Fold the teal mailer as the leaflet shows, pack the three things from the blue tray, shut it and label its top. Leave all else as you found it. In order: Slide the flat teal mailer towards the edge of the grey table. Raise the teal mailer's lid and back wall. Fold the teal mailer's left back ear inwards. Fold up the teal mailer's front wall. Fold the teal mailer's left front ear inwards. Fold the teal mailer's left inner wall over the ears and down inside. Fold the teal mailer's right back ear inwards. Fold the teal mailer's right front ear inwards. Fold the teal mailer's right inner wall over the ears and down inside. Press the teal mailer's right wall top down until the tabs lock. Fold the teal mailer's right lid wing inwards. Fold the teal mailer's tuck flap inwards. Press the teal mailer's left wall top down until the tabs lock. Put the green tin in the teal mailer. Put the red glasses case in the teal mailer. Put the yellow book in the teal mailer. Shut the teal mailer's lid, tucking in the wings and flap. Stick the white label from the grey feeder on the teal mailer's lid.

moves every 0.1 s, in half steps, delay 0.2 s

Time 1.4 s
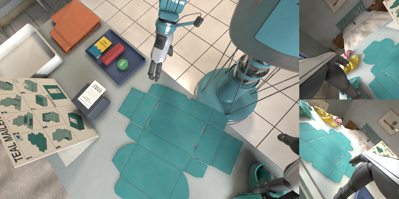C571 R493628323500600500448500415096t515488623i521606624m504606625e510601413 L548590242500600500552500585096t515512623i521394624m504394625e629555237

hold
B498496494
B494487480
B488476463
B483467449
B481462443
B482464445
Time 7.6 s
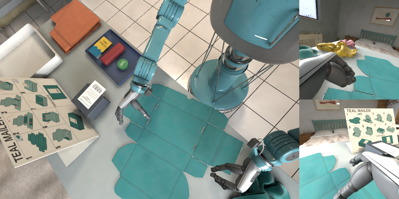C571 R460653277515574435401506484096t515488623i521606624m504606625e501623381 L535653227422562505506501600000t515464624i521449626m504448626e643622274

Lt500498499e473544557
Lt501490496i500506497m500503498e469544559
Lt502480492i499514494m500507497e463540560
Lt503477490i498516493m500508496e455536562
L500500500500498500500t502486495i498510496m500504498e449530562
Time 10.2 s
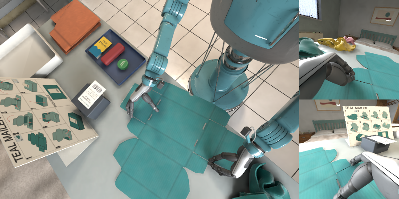C571 R469660287514574434401505484096t515488623i521606624m506608625e506630393 L535661236421561504505501600000t515459624i521450625m504451625e631638305

R531506559e513510561 L509506532t501498499
R531508559e513508561 L509506534
R531508559e515504561 L511506534e521500519
R531508559m497495501e517502561 L511506534e526496511
R531508559e517498561 L511506532
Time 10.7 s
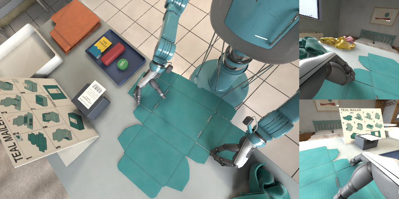C571 R477660302514574434401505484096t515488623i521606624m505607625e509633409 L538661244421561504506501600000t514459624i522451625m504451625e636638310

R531508559e517496561 L509506534
R532508557e518496557 L509506534t500497499i500503499
R524508543m496496501e514496545 L507506526i500501500m500500499
R515502527e505494526 L503506516
R501478514502500498500e487492511 L500502504i499501499
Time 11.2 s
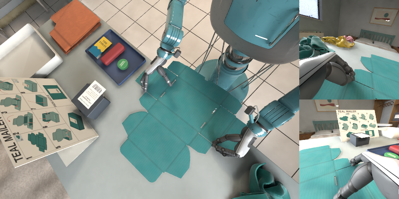C571 R485660316514574434401504484096t515488623i521606624m505606625e514632424 L540661252421561504506501600000t514460624i522451625m504451625e641638315

R496454506502494500500 L500494498
R508458502503476512500m501500500 L500490494t501498499
R528478503507458522500m503503499 L500486490
R540494506507450528500 L499486488500502502500
R542498506507448530500m502503499 L497486486
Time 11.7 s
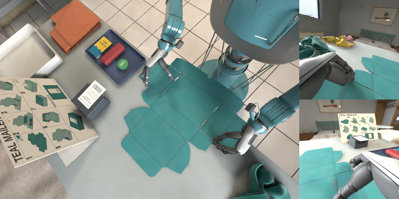C571 R487654320516576437403502477096t515488623i521606624m501603626e510630429 L541660254422562504506500600000t514459623i522449625m504450624e641638315

R542500504507448530500 L495488484500504502500
R542500504507446530500 L493490484502504502500
R544500506507446528500 L491490482502504504500
R544500506509448528500 L489492481502506504500
R542500506509448528500e452460492 L483498477502510508500
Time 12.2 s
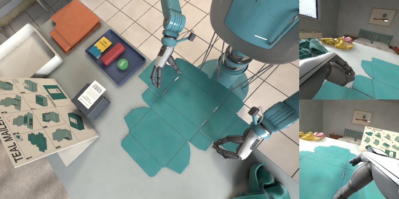C571 R498653322520585451426480435096t515488623i521606624m504606625e500621435 L540657250421561507508500600000t514459623i522449625m504451624e642637310

R544500504507448530500e454462488 L473504469502514510500
R544500504507448530500 L470508465501516512500i500503499
R544500504507448528500 L470510465503518512500t501498500
R544500506507448528500 L469510467503518512500t501497500i499503499
R546500506507448528500 L469508467503516512500
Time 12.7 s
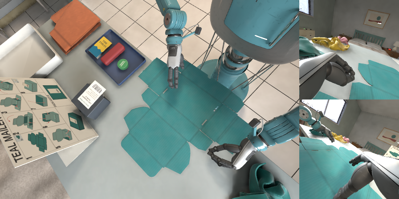C571 R509654324515593466471472409096t515488623i521606624m504607625e489612433 L534656243417554515518499598000t514459623i522449625m504451624e641634297

R546500506509448530500 L467508467503516512500
R544500506509448528500 L469508469503516512500
R538502504507456524500 L473506473504514510500t501498499i500503499
R532500503505464520500 L479506477502510508500
R528500505505468518500 L483508479502510506500
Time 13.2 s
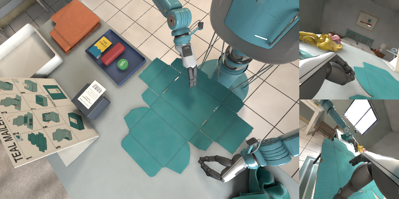C571 R520654326502597478523478405096t515488623i521606624m504607625e481606424 L525658236415544530533499594000t514459624i521449625m504450624e638623275

R532500505505464520500 L493506482
R540502506507456524500 L503502486
R538516506505460522500 L502504500500502500500
R526538503503470516500 L500502502
R514550503504484510500
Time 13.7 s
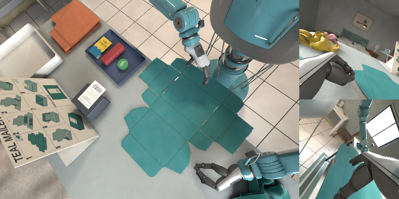C571 R529654327490598481558490419096t515488623i521606624m504607625e477604414 L522659230415539536539500592000t514459624i522449625m504450624e631608259

R506546500502494504500
R502538500
R500534500
R500526500
hold
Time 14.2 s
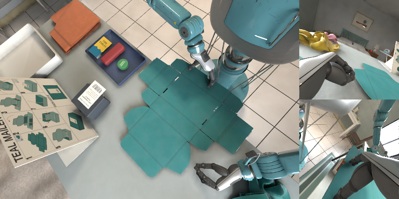C571 R532665327484597482569498428096t515487623i521606624m504607625e479607409 L522659230416539536540501592000t514459624i522449625m504450624e630608258

hold
hold
Rm500500501 L498500500
L492498502
L480496503498498500500
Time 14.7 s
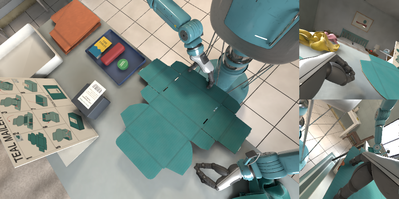C571 R532668327484597481569497428096t515487623i521606624m504607625e480609410 L522659231416539536540501592000t514459624i522449625m504450624e630608258

Rm500499500 L468494507496498500500
L462494508496498498500
L460494510496496498500
L464496510e474546543
L471500513500500498500e474542543
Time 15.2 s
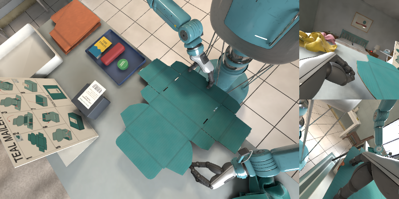C571 R532668327485597481569497428096t515487623i521606624m504606625e480609410 L516658232415541535539502592000t514459624i522449625m504450624e627612262

L479502511502502500500e478540545
R500502500 L489508512502502500500e482540547
L498510510502502502500i500502499e486534543
L502510510502502502500e488526538
L504508506502502502500e493518528
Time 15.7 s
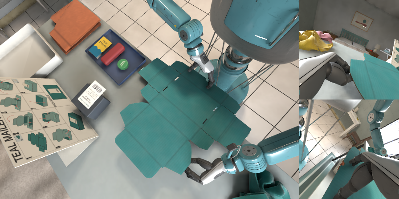C571 R532668327485597481569497428096t515487623i521606624m504606625e480609410 L509658235416541535539501592000t514459624i522449625m504450624e621623273

L504504502502500502500e495510516
Le500504508
L500500502
hold
Rm499500500
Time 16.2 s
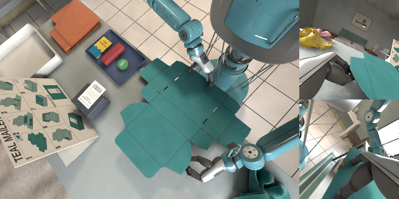C571 R532668327485597481569497428096t515487623i521606624m504606625e480609410 L510660236415539537540500592000t514459623i522449625m504450624e619627279

hold
R496484500 L498502500
R490454498498500502500 L496502502
R478446489492500508500e482474499 L494502504500502498500
R467462477481500517500m501500500e490484502
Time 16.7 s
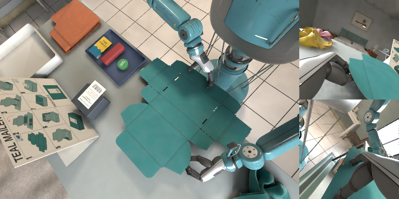C571 R532665327484597481569497428096t515487623i521606624m503606625e480608410 L509660237415539537540500592000t514459623i522449625m504450624e619628280

R459482466475500525500 Li499503499
R458490464471500527500
R460494464471500527500
R460494464471500527500
R460496462471500527500
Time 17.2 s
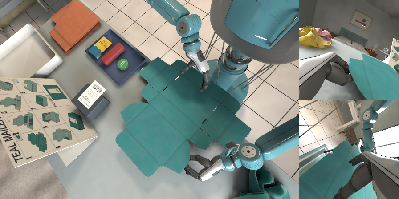C571 R522658320467587463570496429096t515487623i521606624m504606625e478606411 L509660237416540537540500591000t514459623i522449625m504450624e619627279

R456500462471500527500
R465512468477500521500
R479532481487500511500
R488546489
R492550494
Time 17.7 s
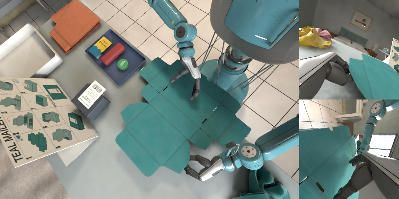C571 R511658310451568446571495430096t515487623i521606624m504606625e482611414 L509660237416540537540500591000t514459624i522449625m504450624e619627279

R496542496 L481502515502500506500t501493498i499506498m501502499
R496532500t504502501 L448504544505502514500t503485495i498511496m501504498
Rt508503502i503501500 L434494553509510516500t504480492i498515494m501506497
Rt510504502i505501500 L448468536509522514500t504478490i498516492m500508496
Rt512505503i507501500 L471442521507528512500t505476488i499519490m500509495
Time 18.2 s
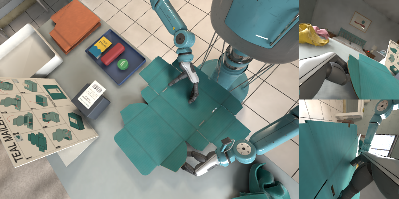C571 R510664308450566444571494430096t508485621i515605624m504606625e486615414 L503660243414533539542500591000t513457623i521450625m505450625e615629283

Rt514506503i508502500 L487430521506530510500t506474486i498520489m501510495
R500522504504498498500t515507504i509502500 L499424526504530508500t506473486i497522489m502511495
Rt516508504i510501501 L511424530504530504500
Rt517508503i511501500 L520428539502528500500t506474486i497519490m500511494
Rt518509503i511501500 L530434547498526498500t505487495i499508496m502505497
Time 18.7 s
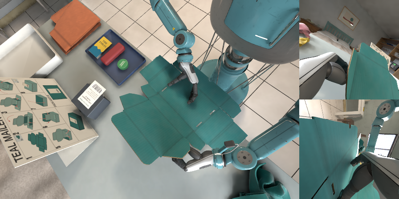C571 R509664308449565444570495429096t509484621i515606624m503607625e486615414 L499644250424523561563500578000t512454622i521453625m504451625e610626280

Rt518510503i511501500 L538442556496524496500t505491497i499504498m502503498
Rt518511504i511501500 L547450562494524494500t506478489i498513493m502508495e561484473
Rt519512504i512501500 L555462572490522492500t506475487i497517491m501511494
Rt519513504 L563480579485520487500t507477488i498516491m502510494
Rt519513504i513500500 L566498585481520485500t505488495i499508496m503506497
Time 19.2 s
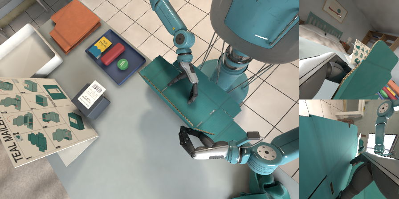C571 R509663308448565444570495429096t512484621i518606624m504607625e486615414 L510628265441527576579500562000t512452622i521454624m503449625e622623273

Rt520514504 L566516583479518485500t504494497i500503499m502504498
Ri513499500 L561528577481516487500t502498498i501502499m499504498
Rt520514504i513499500 L549534562484514491500t501505500i501498501m499501499
Rt520515504 L532530541490510494500i501497501m500501500
Rt520516504 Lt502500500i500503499m501504499
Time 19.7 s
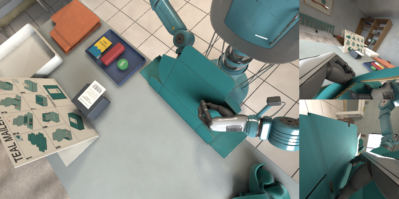C571 R509663308448565444570495429096t514485622i520606624m504607625e486615414 L528631286457547577587500549000t512453621i522454624m503449626e640619270

Rt519516504 L491498488502500500500i499504499
Rt519517504 L468480455508496504500m501505499
L457478436510492506500
Rt520518503 L457488436510492504500t503498500i499502499
Rt520518504 L462498442508492504500t503497500i499499500m500502498
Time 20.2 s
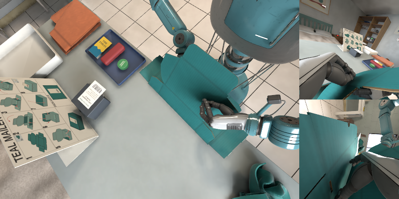C571 R509663308448565444570495429096t514485622i521606624m504607625e486615414 L527632284458547578588500548000t512455622i522455624m504450626e641619270

Rt520519504i512498501 L466500444506492504500t502501501i500496501m500500498
L468508445504492504500m500500499
Rt520520504 L468518445504492502500i501496501
L470528447504494502500t502502500
Rt520520504i511496501 L472528447504494502500m500501499
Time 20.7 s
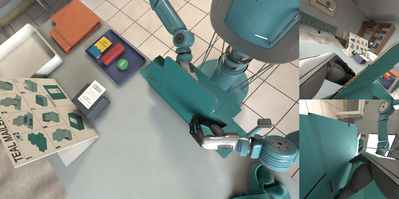C571 R509663308448565444570495429096t515486622i521608623m504607625e486614414 L518632270451541577584500554000t512455622i522454624m503449626e631620269

L472542443t501502500i501497501
Ri511495502 L475568433i501496501
Rt521521504i511494502 L493580436
L520576449500498500500i502496501
Ri511493502 L546570456t501502500
